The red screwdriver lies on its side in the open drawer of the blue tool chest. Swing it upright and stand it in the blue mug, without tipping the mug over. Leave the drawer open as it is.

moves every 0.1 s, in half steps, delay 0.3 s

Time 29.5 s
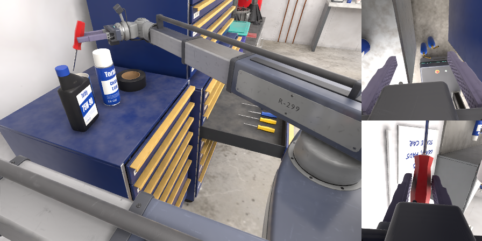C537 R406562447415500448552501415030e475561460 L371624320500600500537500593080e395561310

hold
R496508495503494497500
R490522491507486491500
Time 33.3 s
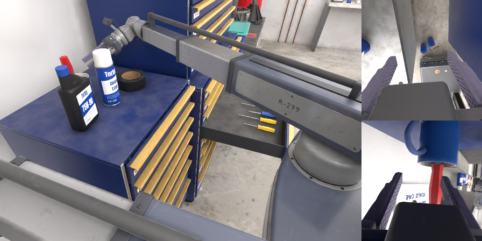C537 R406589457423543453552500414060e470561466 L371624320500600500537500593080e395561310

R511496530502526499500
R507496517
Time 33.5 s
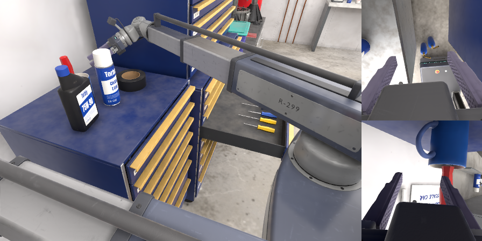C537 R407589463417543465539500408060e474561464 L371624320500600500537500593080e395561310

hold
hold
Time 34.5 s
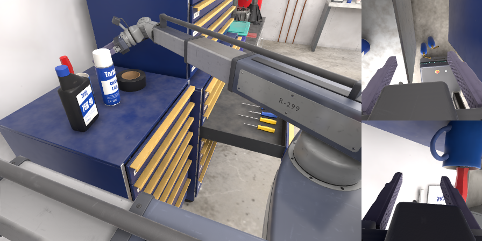C537 R409589467413543475528500404060e478561462 L371624320500600500537500593080e395561310

hold
hold
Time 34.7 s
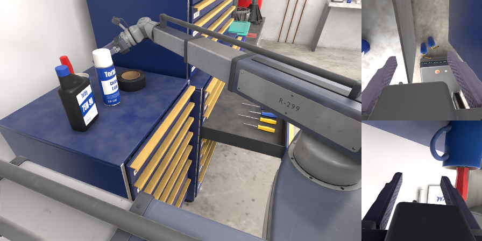C537 R409589467413543474528500404060e478561462 L371624320500600500537500593080e395561310

done
